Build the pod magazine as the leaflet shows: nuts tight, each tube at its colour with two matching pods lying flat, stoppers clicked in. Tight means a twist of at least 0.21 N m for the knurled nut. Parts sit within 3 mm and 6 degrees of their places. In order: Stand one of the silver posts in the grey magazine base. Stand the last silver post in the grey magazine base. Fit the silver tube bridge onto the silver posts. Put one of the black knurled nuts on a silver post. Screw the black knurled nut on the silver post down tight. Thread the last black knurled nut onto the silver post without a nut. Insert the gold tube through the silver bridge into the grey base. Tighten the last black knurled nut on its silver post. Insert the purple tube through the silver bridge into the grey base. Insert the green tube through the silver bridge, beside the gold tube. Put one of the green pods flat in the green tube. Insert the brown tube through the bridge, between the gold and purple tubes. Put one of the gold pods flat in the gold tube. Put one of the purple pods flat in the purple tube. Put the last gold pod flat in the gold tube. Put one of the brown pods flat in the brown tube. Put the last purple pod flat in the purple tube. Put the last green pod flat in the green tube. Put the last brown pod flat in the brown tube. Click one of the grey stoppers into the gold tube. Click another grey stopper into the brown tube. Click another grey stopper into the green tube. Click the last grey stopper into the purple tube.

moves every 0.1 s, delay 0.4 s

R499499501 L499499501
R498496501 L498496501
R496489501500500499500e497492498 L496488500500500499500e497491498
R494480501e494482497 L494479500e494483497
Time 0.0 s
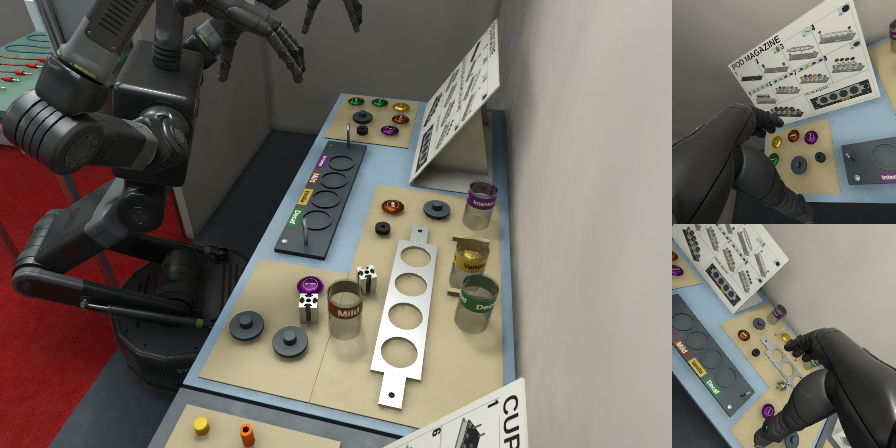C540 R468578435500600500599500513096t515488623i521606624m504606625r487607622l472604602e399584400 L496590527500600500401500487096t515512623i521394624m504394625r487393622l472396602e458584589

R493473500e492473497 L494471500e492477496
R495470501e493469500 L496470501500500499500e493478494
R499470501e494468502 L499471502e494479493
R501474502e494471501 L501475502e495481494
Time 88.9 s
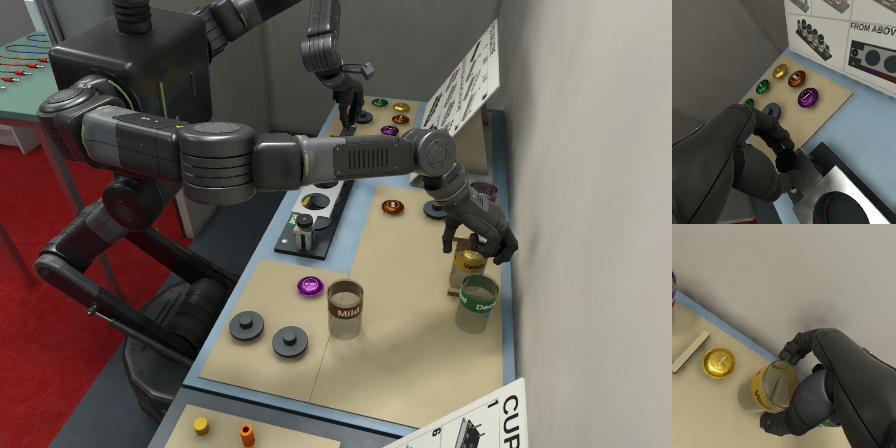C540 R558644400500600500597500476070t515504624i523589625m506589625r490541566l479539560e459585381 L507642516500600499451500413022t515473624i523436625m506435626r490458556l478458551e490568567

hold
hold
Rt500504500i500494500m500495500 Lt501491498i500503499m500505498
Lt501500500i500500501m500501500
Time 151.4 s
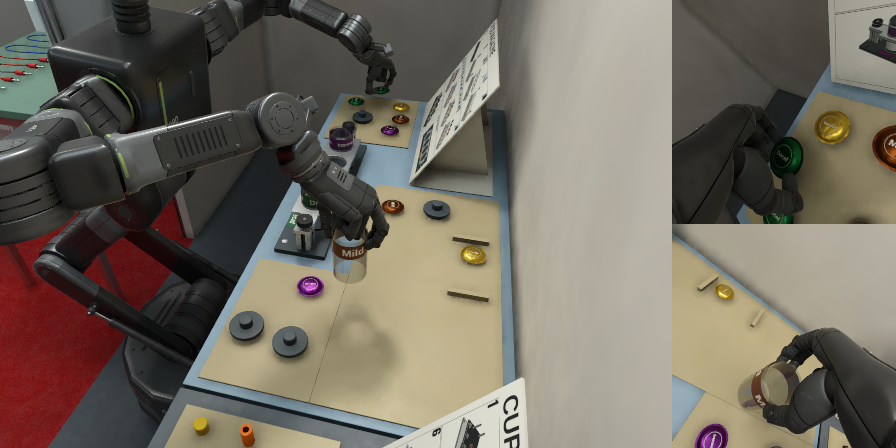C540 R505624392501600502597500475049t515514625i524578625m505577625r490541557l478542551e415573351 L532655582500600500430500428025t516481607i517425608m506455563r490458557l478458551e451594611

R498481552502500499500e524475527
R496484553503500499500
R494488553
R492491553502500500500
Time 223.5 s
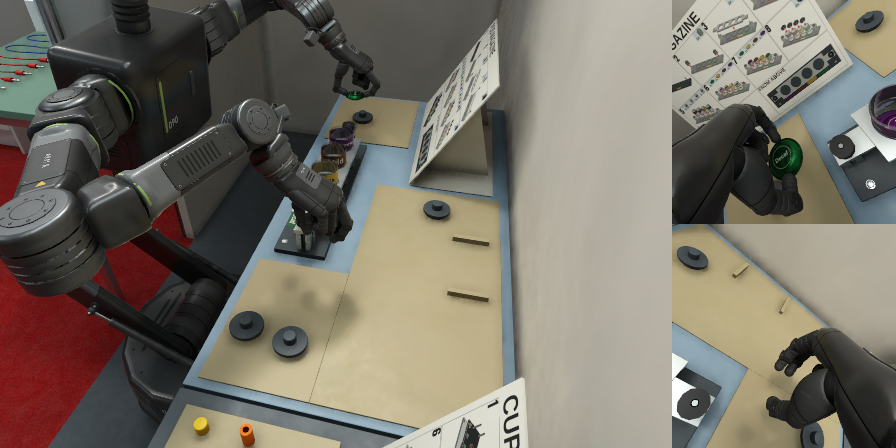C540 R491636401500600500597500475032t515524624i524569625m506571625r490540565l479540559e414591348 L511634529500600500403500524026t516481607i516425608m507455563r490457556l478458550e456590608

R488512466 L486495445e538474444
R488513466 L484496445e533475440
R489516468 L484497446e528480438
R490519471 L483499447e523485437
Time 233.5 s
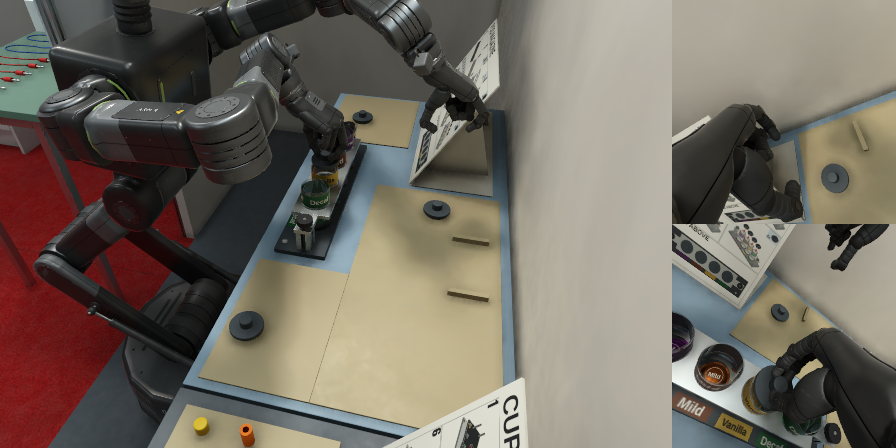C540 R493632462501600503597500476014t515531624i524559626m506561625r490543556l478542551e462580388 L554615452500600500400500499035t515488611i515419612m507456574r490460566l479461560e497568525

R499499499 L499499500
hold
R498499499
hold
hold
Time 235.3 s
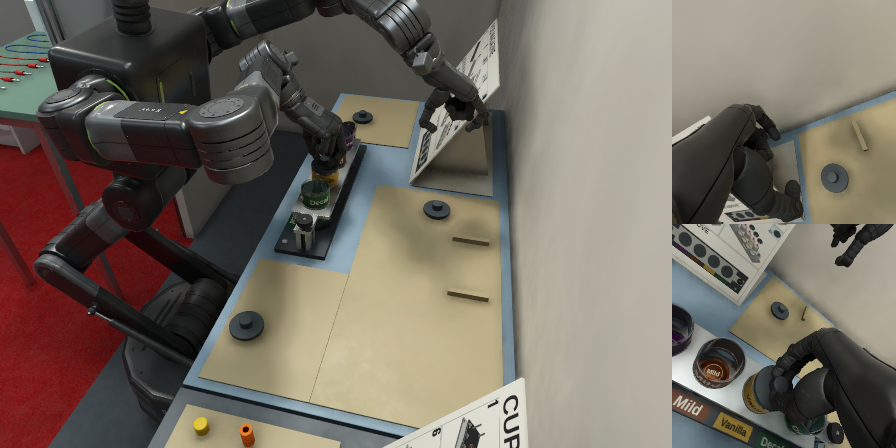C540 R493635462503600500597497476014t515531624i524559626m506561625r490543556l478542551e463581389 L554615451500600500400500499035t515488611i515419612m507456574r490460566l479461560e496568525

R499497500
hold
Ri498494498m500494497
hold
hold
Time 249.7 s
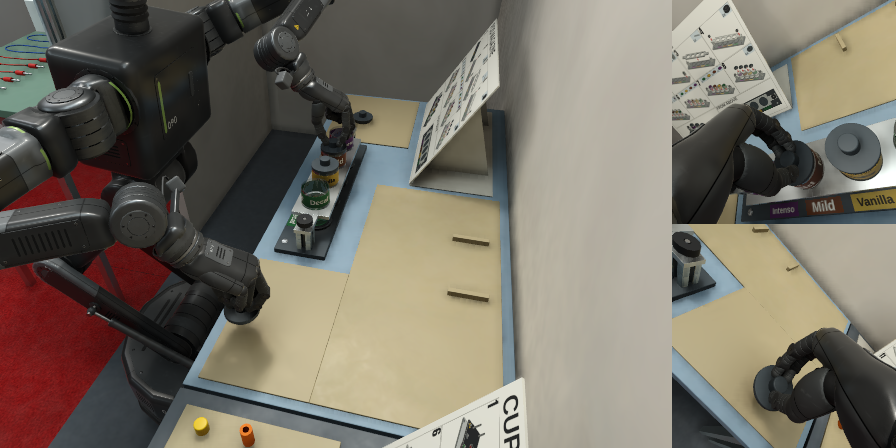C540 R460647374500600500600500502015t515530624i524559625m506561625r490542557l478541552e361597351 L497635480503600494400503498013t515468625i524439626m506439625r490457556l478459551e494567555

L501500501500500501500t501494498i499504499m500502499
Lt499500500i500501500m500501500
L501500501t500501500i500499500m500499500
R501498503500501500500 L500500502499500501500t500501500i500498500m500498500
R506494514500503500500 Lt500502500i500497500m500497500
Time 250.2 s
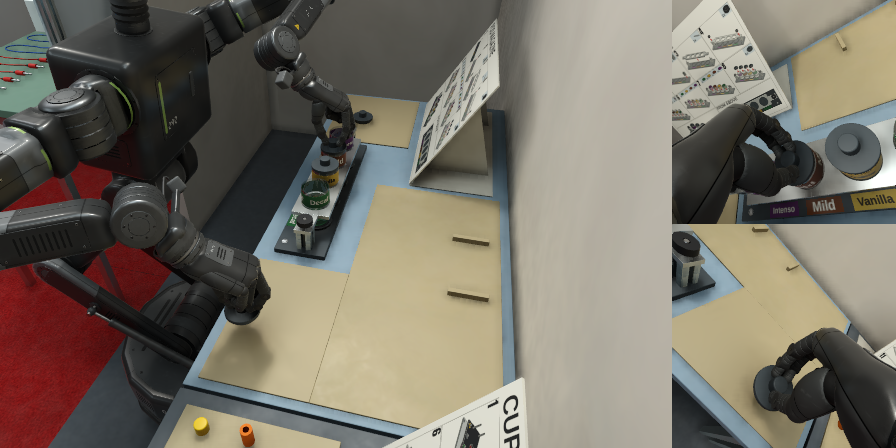C540 R460647374500600500600500502015t515530624i524559625m506561625r490542557l478541552e361597351 L497635480503600495400503498014t515468625i524439626m506439625r490457556l478459551e494567555

R511489527500506500500 L500500501t500503500i500497500m500497500
R514486535500507500500 Lt500508499i500492499m500492500r500501504l500501502
R514486536500508500500 Li499494499l500502505
R514486536500507500500t502511497r500501499l500500499 Lm500496500r500502507
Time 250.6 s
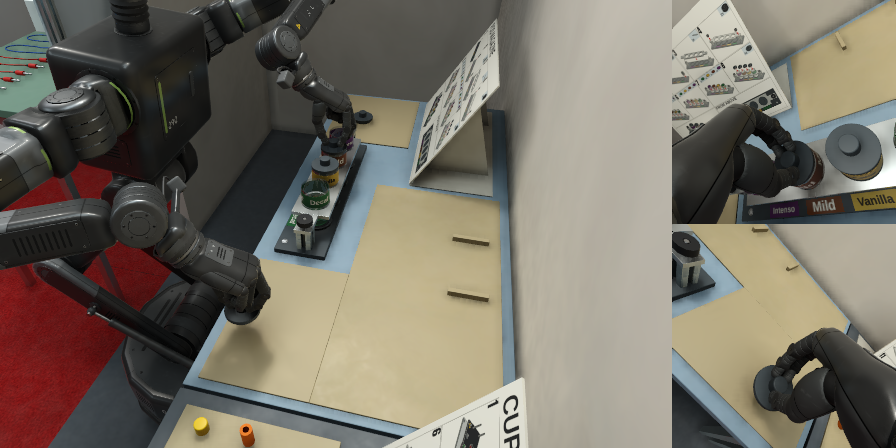C540 R460647374500600500600500501015t515530624i524559625m506561625r490542557l478541552e361597351 L497635480502600495400502498017t515470625i524437626m506437625r490457556l478459551e494567555

R514485537500508500500t502512497i498494498m499495498 L500496502t500502500
R515484539500508500500i498493498 L502481509500499500500r500500503l501500502
R516483542500509500500e568487501 L504466518501498500500t500499500r500500502l501500502e485482523
R518482546500510500500e576483507 L508470533501497500500t500499500r500500502
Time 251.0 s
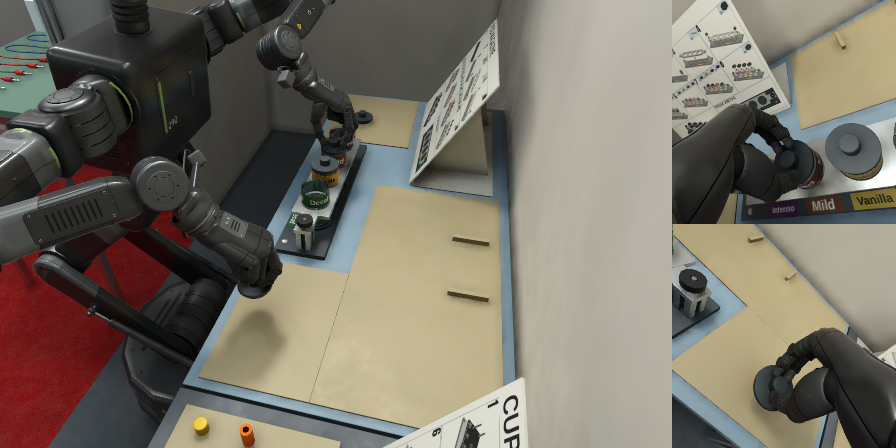C540 R465643386500600501600500492015t515530624i524559625m506561625r490542557l478541552e373596347 L497635480501600494400501498030t515476624i524431625m506430625r490458559l478460553e494567556

R518481548500510500500e580480517 L511486545501496500500r500500502l500500502
R518482549500510500500e579479526 L513503552501495501500r500500502l500500502
R519481549500510500500 L513510553501495500500
R518482548500510500500 L513514552501495500500
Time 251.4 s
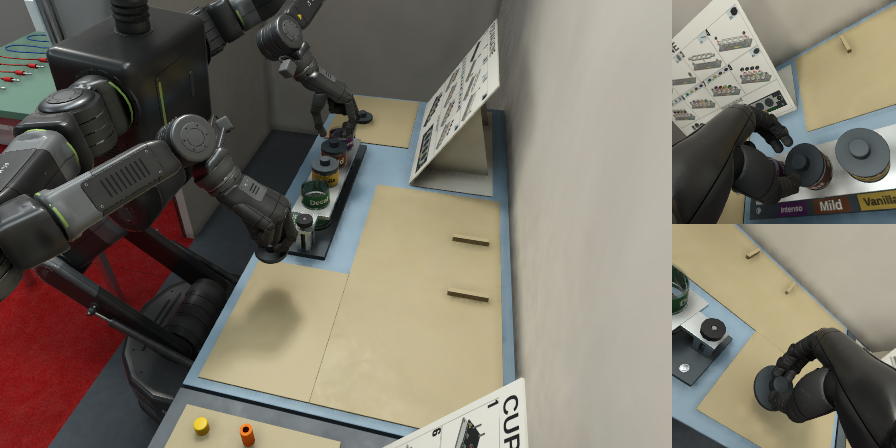C540 R472637401500600501598500481014t515531624i524559626m506561625r490543556l478541551e396593345 L498629483501600495400501497033t515478624i523430625m506430625r490459563l479461557e491564560

R518483548500510500500 L512514551501495500500
R516489546500510500500e551472547 L512514551501495501500
R515497542500509500500e541474546 L512514550502495500500
R510511530500507500500e529490534 L511512545501495500500
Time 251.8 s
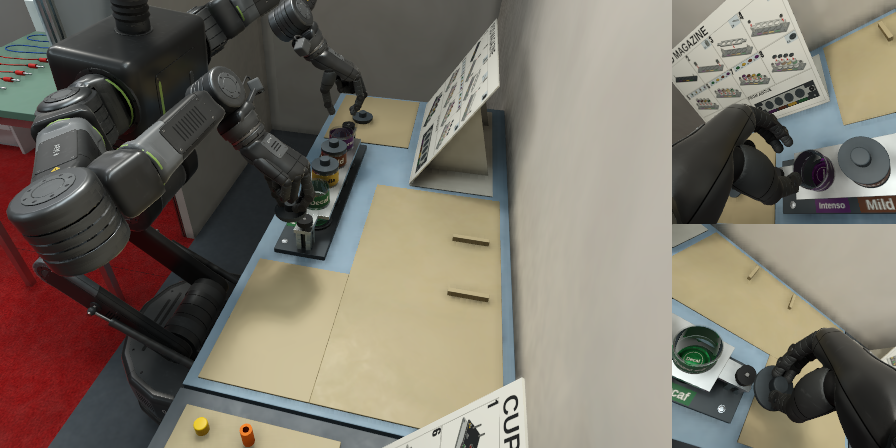C540 R479630420501600501595500467014t515531624i524559626m506561625r490543556l478541551e428585354 L503627502501600496400501491032t515477624i523430625m506430625r490459566l478461559e483568580

R506523518500504500500e521508520 L509511539501496500500
R502518507 L509509536501496500500
R500508501 L508509535502497500500
L508510535501496500500
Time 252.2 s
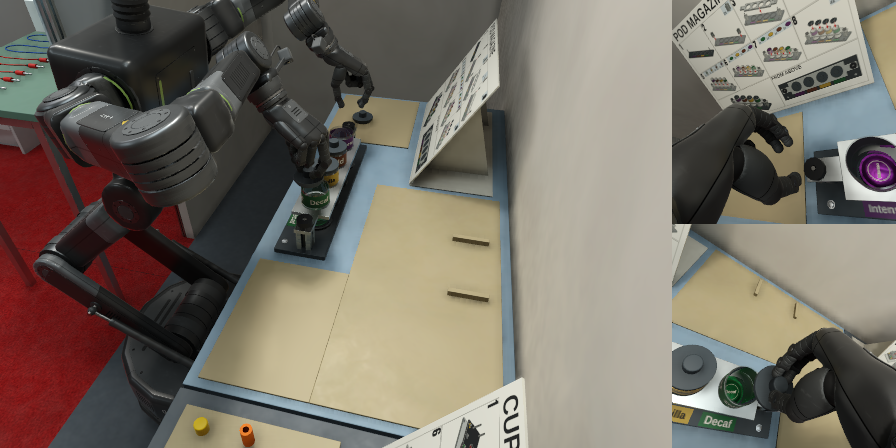C540 R487625439501600501589500455014t515531624i524559626m506561625r490543556l478541551e449575372 L509633522501600497401500484032t515477624i523430625m506430625r490459566l478461560e470580598

L508512536501496500500
Rt501512497 L508514535501496500500
L508516533501497500500
L507522526
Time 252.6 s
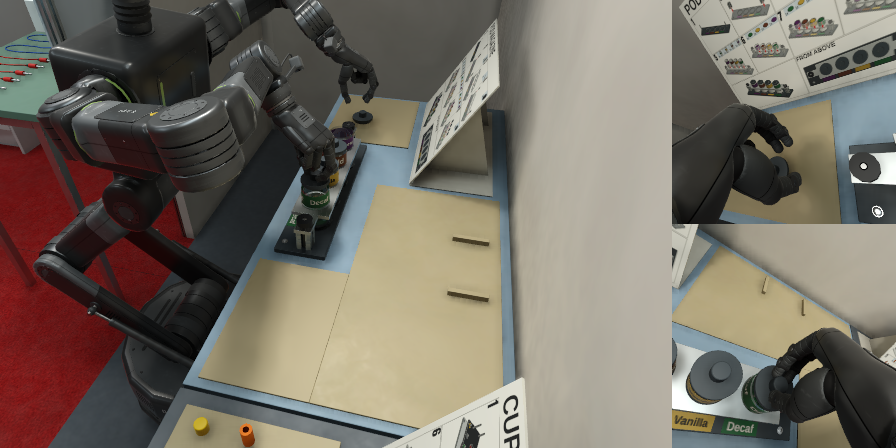C540 R489632444500600500587500452014t515531624i524559626m506561625r490543556l478541551e455577378 L513638538500600498402500479032t515477624i523430625m506430625r490459566l478461560e458589607

L504526518501498500500
L502518509
hold
L500499500500500499500
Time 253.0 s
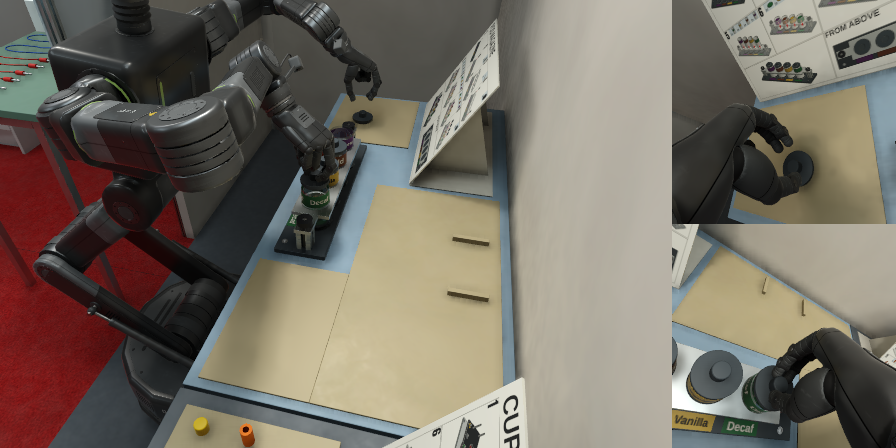C540 R488632444501600501588500452014t515531624i524559626m506561625r490543556l478541551e455577378 L517644552500600499403500474032t515477624i523430625m506430625r490459566l478461560e448595612

hold
hold
hold
hold
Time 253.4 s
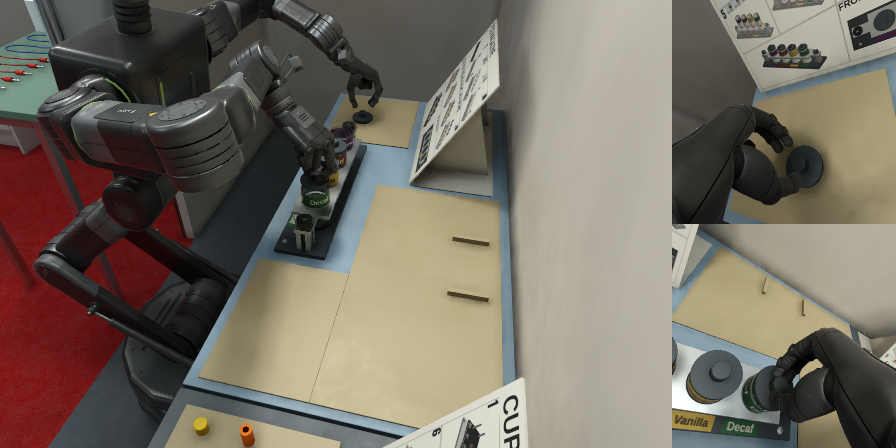C540 R489632444500600501588500452014t515531624i524559626m506561625r490543556l478541551e455577378 L518651558499600500404500473032t515477624i523430625m506430625r490459566l478461560e445597613

R500500498 L498498497
R500500497
hold
Rt500512497
hold
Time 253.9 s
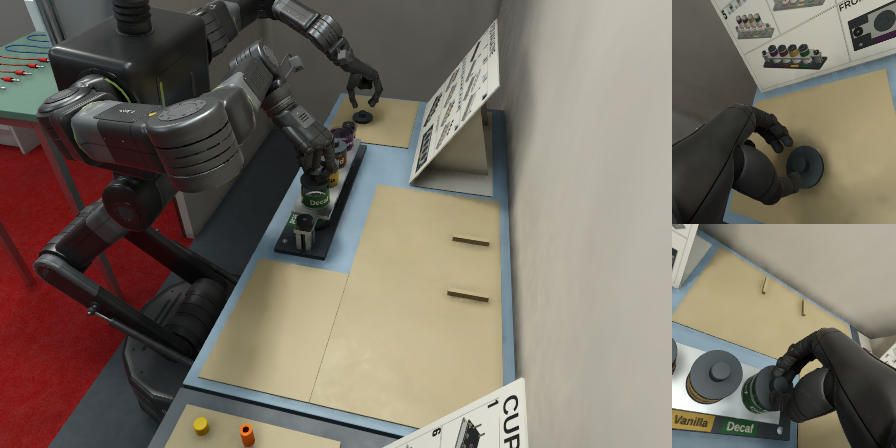C540 R489632444501600501588500452014t515531624i524559626m506561625r490543556l478541551e455577378 L518651558500600500404500473032t515477624i523430625m506430625r490459566l478461560e445597613

hold
R498500499501501500500t501510497i499494498m500496499 L500508500
R498501499502501500500t501508497i499495498m501497499 L500516500
R499503499t502508498 L500517500
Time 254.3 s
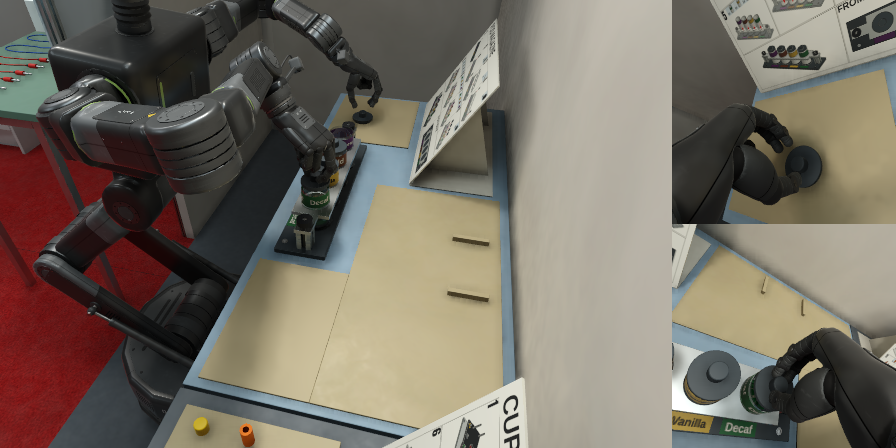C540 R489632443501600501588500452014t514531625i524559626m506561625r490543556l478541551e455577377 L518651557500600500404500473032t515477624i523430625m506430625r490459566l478461560e445597613

R499505500 L499511499
R499506500
R499506500
R499506499
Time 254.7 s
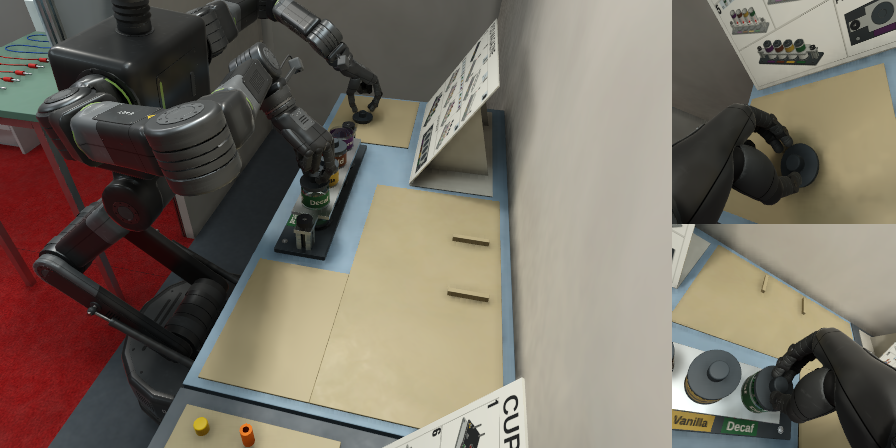C540 R488633443500600502587501451014t513530624i524559625m506561625r490543556l478541551e454578377 L518655557500600500404500473032t515477624i523430625m506430625r490459566l478461560e445597613

R499505499
Rt502510498
R499503499t502511497i499494499m499496499
R499500499t502512496i499494498
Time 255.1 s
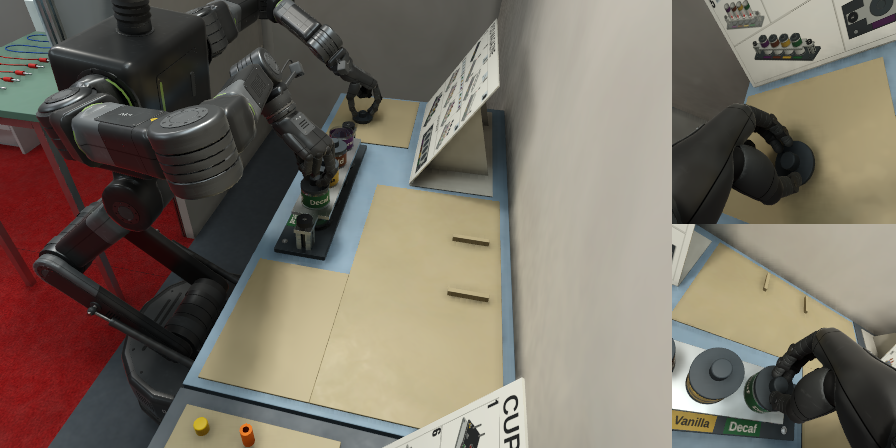C540 R489635444501600502587501451015t514530624i524559625m507561625r490543556l478541551e455579377 L518658557500600500404500473032t515477624i523430625m506430625r490459566l478461560e446597613

R499497499m499495498
Rt502512497i499493498m500495498
hold
Rt502510498i499494499m500496499
Rt502508498i499495498m500497499
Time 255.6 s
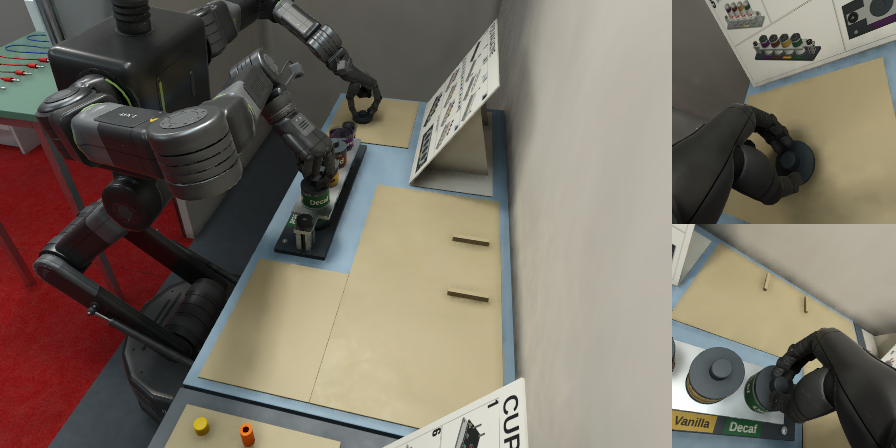C540 R488635444501600502587501451014t514531624i524559626m506561625r490543556l478541551e455579377 L518658557500600500404500473032t515477624i523430625m506430625r490459566l478461560e446597613

hold
Rt501504499i499498499m500498499 Lt500496500i500504500m500505500
R499500499t500501500i500500501m500500499
R499501499t500499500i500501500m500501500 Lt500496500
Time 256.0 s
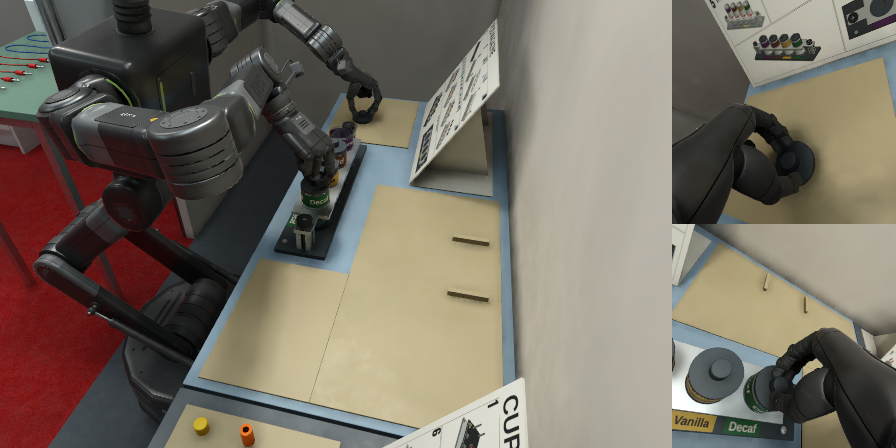C540 R488635443500600502587501451014t514531624i524559626m506561625r490543556l478541551e455579377 L518657557500600500404500473032t515477624i523430625m506430625r490459566l478461560e446597613

Rt500499500i500501500m500502500 Lt500496500i500504500m500505500
Rt500498499i500502499m500502500
Rt500497500i500503500m500503500 Lt500497500i500504500m500505500
Rt500492500i500512500m500508500r500500503l500500502 Lt500497500i500504500m500505500
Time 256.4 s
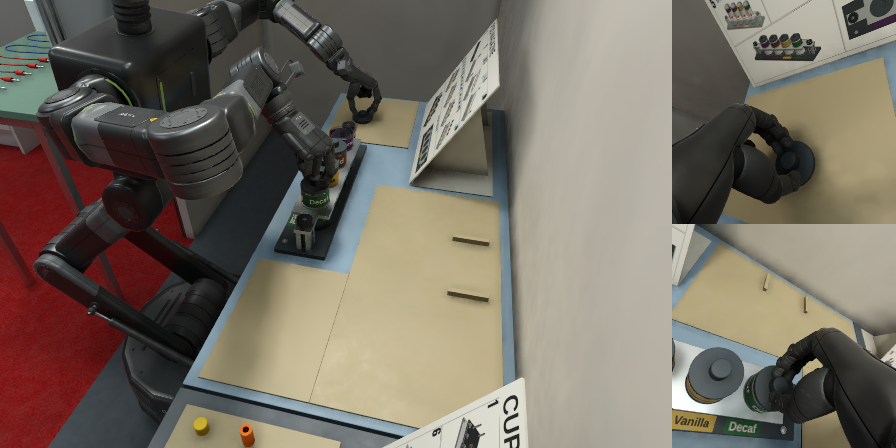C540 R488635443500600502587501451016t514530625i524560626m506561625r490543556l478541551e455579377 L518657557500600500404500473026t515474624i523432625m506433625r490459566l478461560e446597613

Rt500488500i500515500m500513500r500499504l500499503 Lt500496500i500504500m500501500
Rt501484500i500522499m500517500r500498507l501498506 Lt500501500i500504500m500499500
Rt501483500i499523498m500518500 Lt500499500i500499500m500502499
R497490495500498500500t501482500i499518499m500518500r500500504l500500503 L499497499t500495498i500501499m500505498r500500499l501500499
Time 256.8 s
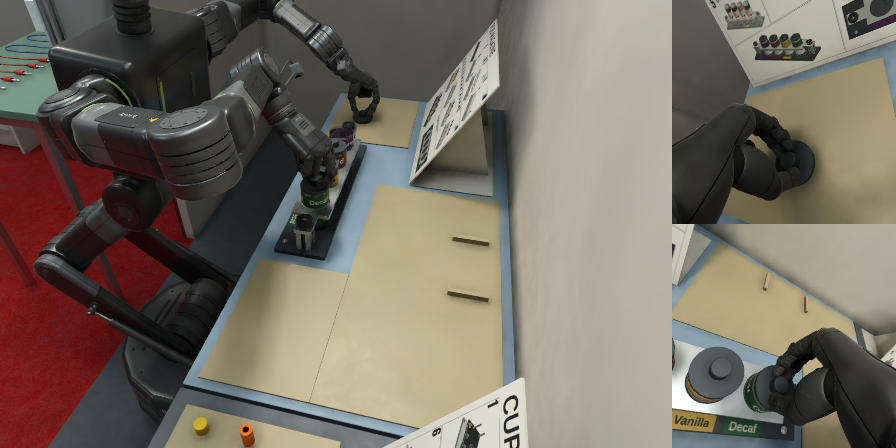C540 R488635443500600502587501451020t514528624i524561626m506564625r490543556l478541551e455579377 L518658557500600500404500473018t515471624i523436625m506438625r490459566l478461560e446597613

R493475488500496500500i500511500m500513500r500500502l500500502 L499493500t501490497i499502499m500506498r500500497l501500497
R487464479500493500500i500504501r500500502 L499483500t500492498m500504499
R483462472499491500500t500498500l501499502 L499470499r500500497
R480465469499490500500 L499469498t500493498i500504499m500505498r500500497l500500498
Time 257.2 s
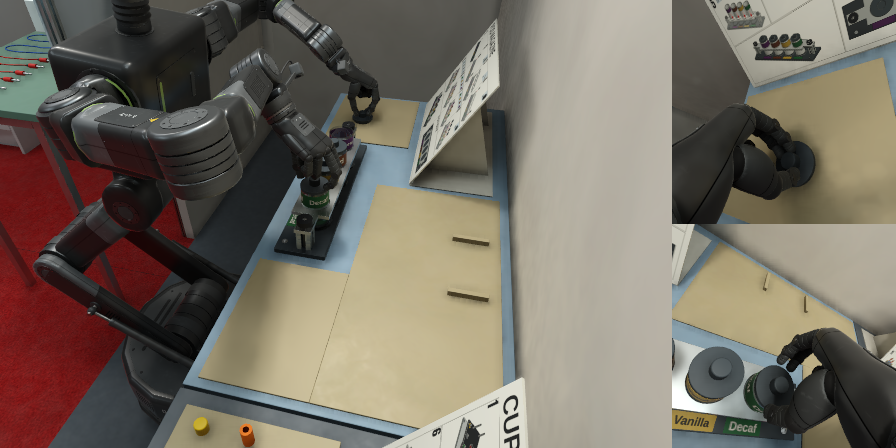C540 R488635443500600502587501451056t515511625i524584625m506581625r490541562l478539556e455579377 L518657557500600500404500473017t515471625i524439625m506438625r490459566l478461560e446597613

R480469468499489500500r500499501 L499481499l500500498
R481475469499489500500 Lt500492498r500500497l501499498
R483482471499490500500 Lr500500497l501499498
R487489479499493500500 Li499503499l500499498
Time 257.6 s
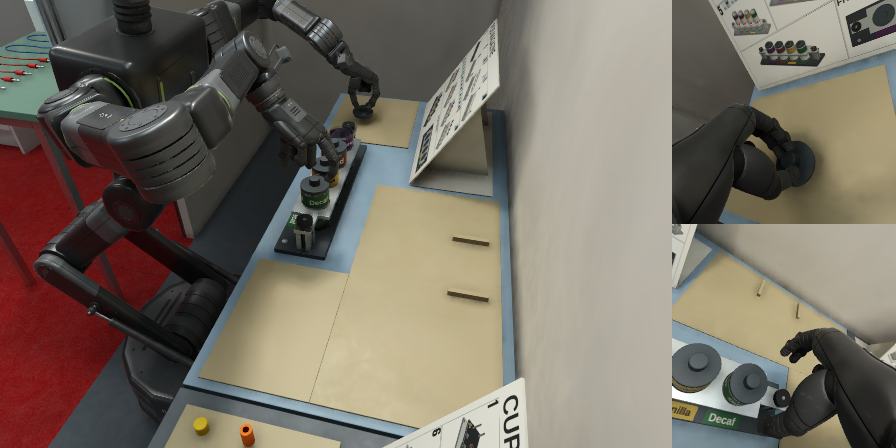C540 R484623436500600502591500459081t515499624i524595625m506594625r490541565l478539559e445574368 L518652557500600500404500473015t515469624i523439625m506439626r490459563l479461557e445597613

R493494489 Lt501491498r500499497l500500498
Ll500500498
Lm499505498l500499498
Lr499499499
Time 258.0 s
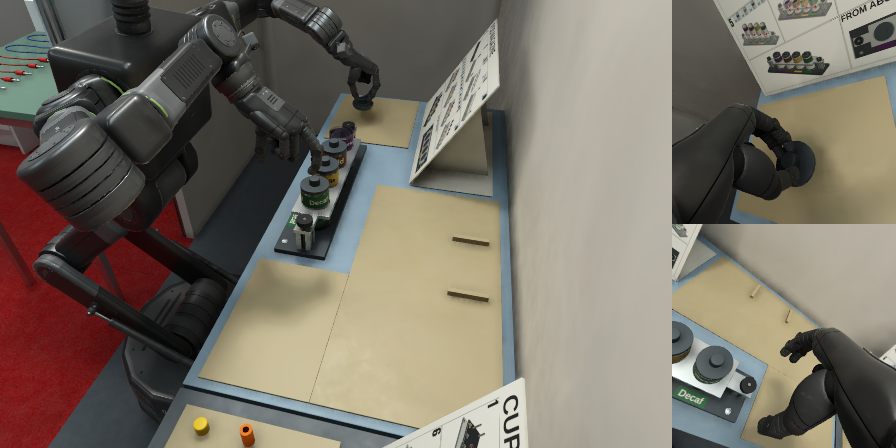C540 R477613424501600500596500473080t515499625i524595625m506594625r490540566l479539559e427574356 L518647557500600500404500473015t515469624i524439625m507440625r490459560l479460554e445597613

R500500499
Lt500491498i499504499m500506498r500499499
R500500498 Lr500499499
R500500498 Lt500490498
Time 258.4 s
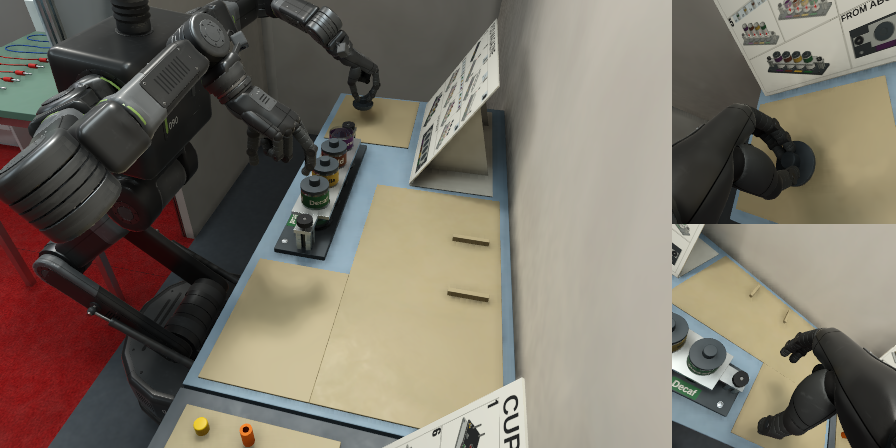C540 R475612422501600500597499475080t515499625i524595625m506594625r490540566l479539559e424575354 L518647557500600500404500473014t515469624i524439625m506440625r490459557l479459552e445597613

Lt500490497
hold
Lt500489497
Li500505498m500506497
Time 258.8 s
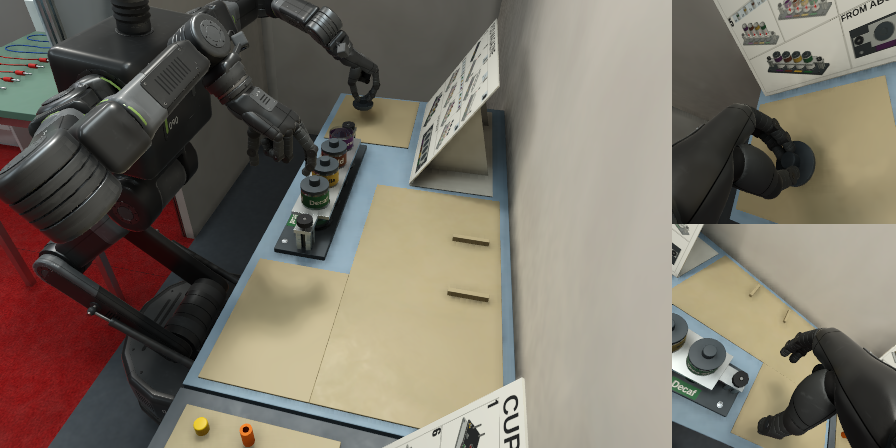C540 R475612421500600500597499475080t515499625i524595625m506594625r490540566l479539559e424575354 L518647557500600500404500473014t515469624i523439625m506440626r490457556l478459551e445597613

L499497497
L497490488
L494482477
L492479469e524484491
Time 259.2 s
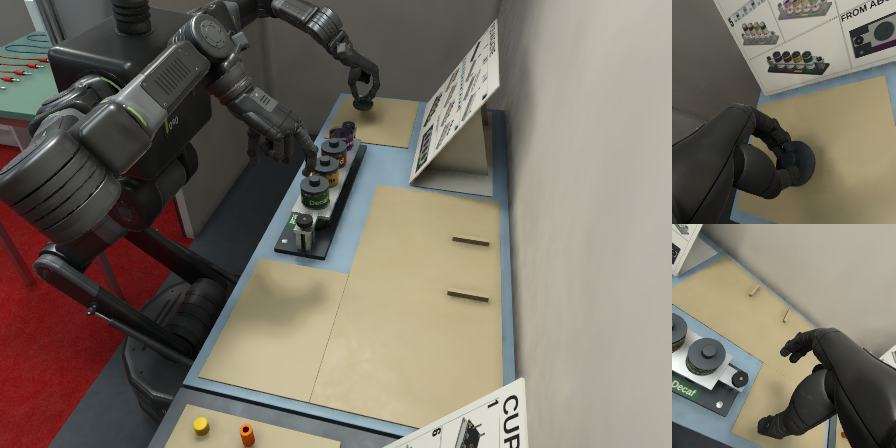C540 R475612421500600500597499475080t515499625i524595625m506594625r490540566l479539559e423576354 L518647557500600500404500473014t515469624i523439625m506440626r490457556l478459551e445597613

Re498498500 L491480467e527479488
L491482465
L490483463501500500500
L489483458
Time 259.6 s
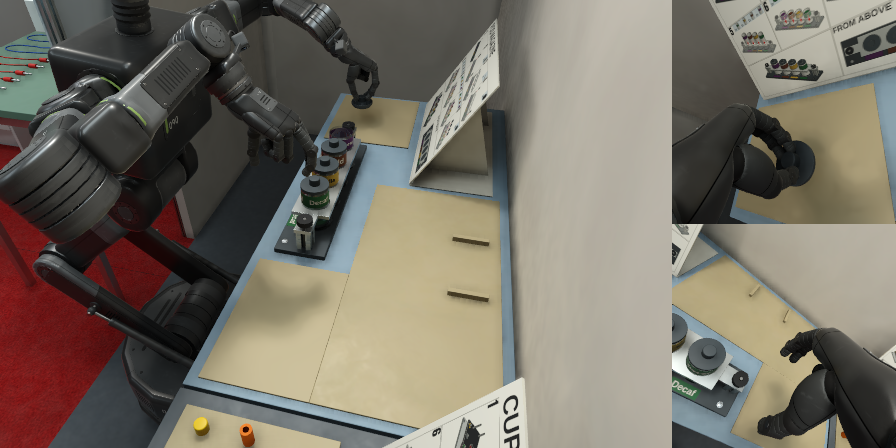C540 R475612421500600500597499475080t515499625i524595625m506594625r490540566l479539559e423576354 L517643551500600500404500473014t515469624i524440625m506440625r490457556l478459551e448595612

L488482454e539469469
L487481452500500500500e538465463
L487481452501500499500
L487482452
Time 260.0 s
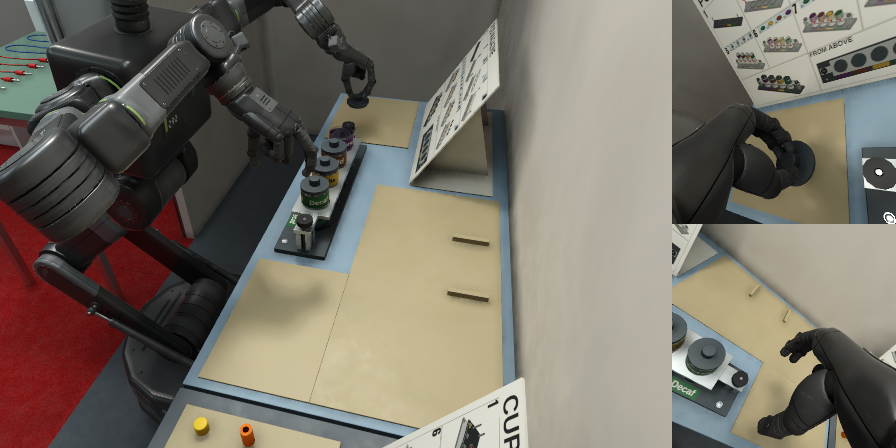C540 R475612421500600500597499475080t515499625i524595625m506594625r490540566l479539559e423575354 L513636537501600501404501473014t515469624i524440625m506440625r490457556l478459551e459587606

L487484452
L487490455t502489497i499503499
L488498459500500500500e523484453
L491511470e518493463
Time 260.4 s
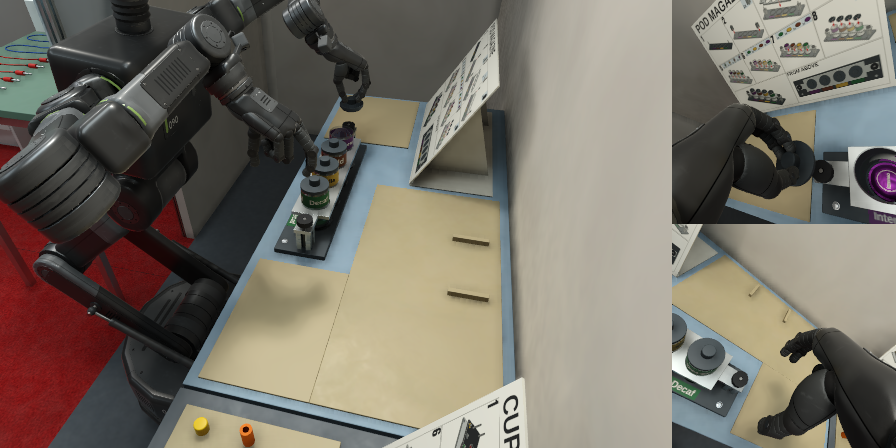C540 R475612421500600500597499475080t515499625i524595625m506594625r490540566l479539559e423575354 L508629518502600502404502473014t515469624i524440625m506440625r490457556l478459551e475574592

L494521481e514501474
L497517492e509507487
L499507499e503504496
hold
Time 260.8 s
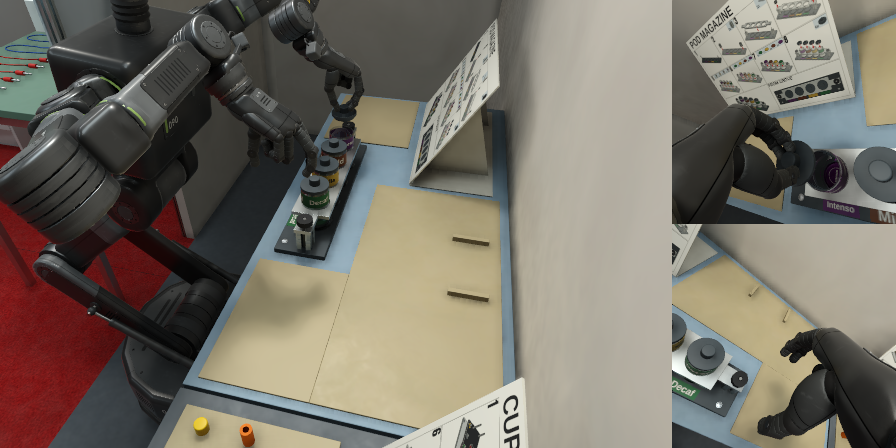C540 R475612421500600500597499475080t515499625i524595625m506594625r490540566l479539559e423575354 L503626501502600502404502472014t516469624i524439625m506440625r490457556l478459551e486565572

hold
hold
hold
hold
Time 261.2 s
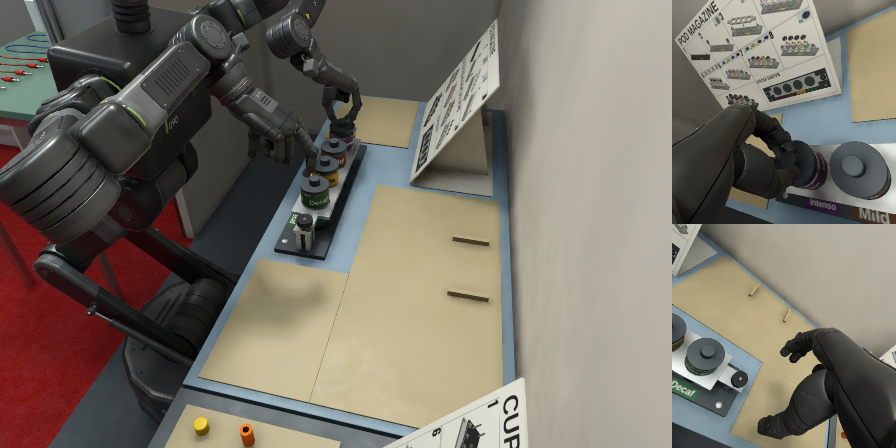C540 R475612421500600500597500475080t515499625i524595625m506594625r490540566l479539559e423575354 L502632497502600502404502472014t516469624i524439625m506440625r490457556l478459551e490566565

L499499502
hold
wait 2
L499500500
L499502501500500501500t500489497i499504499
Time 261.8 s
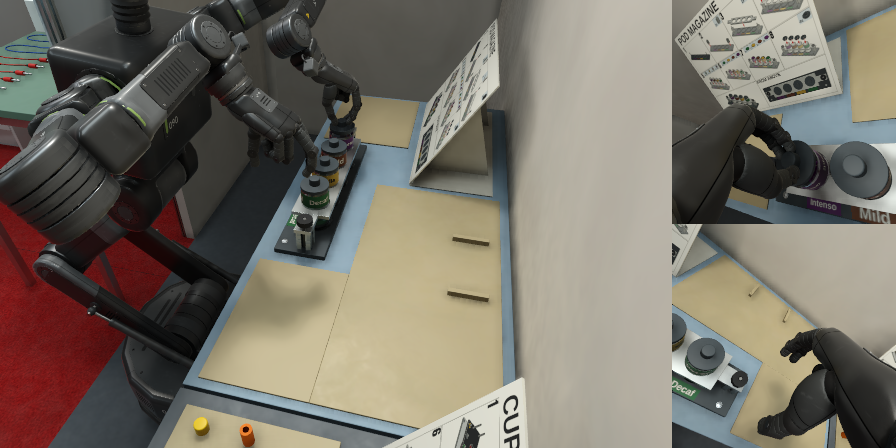C540 R475612421500600500597500475080t515499625i524595625m506594625r490540566l479539559e423575354 L502632498502600502404502472014t516469624i524439625m506440625r490457556l478459551e490566565

L499504501
L499505501
L499505500
L499506500
L499506501
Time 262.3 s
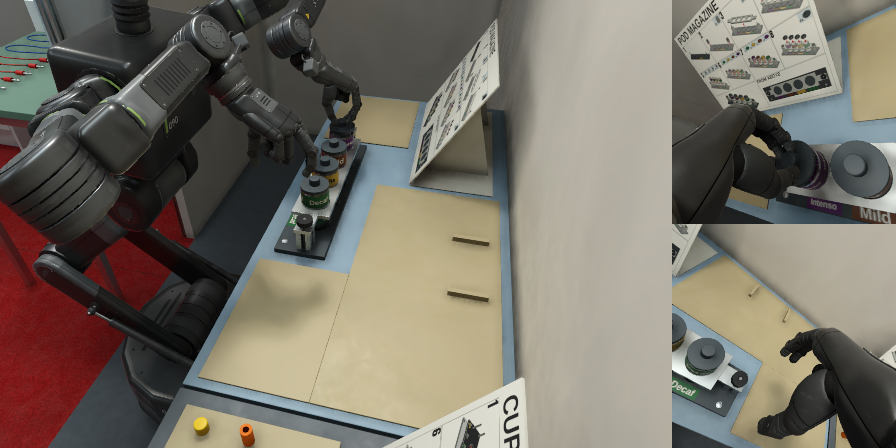C540 R475612421500600500597500475080t515499625i524595625m506594625r490540566l479539559e423575354 L502632498501600502404502473014t516469624i524439625m506440625r490457556l478459551e490566566

L499505501
hold
hold
L500500501
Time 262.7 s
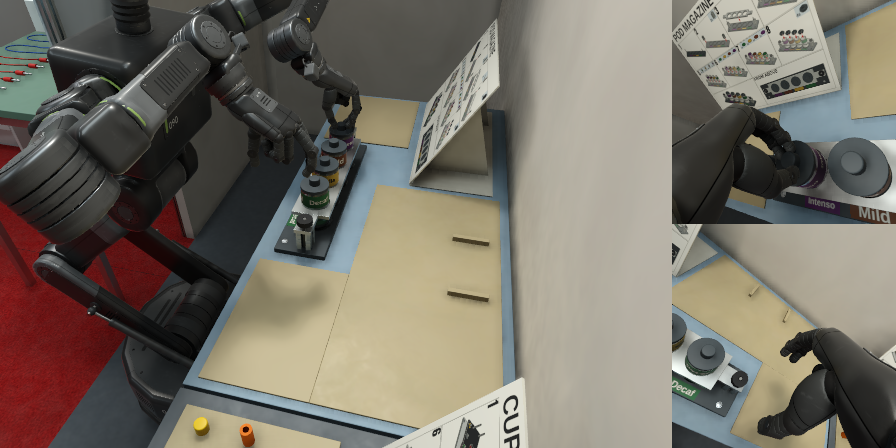C540 R475612421500600500597500475080t515499625i524595625m506594625r490540566l479539559e423575354 L502635498501600502404501473014t515469624i523439625m506440625r490457556l478459551e491568565

L499497501
hold
hold
hold
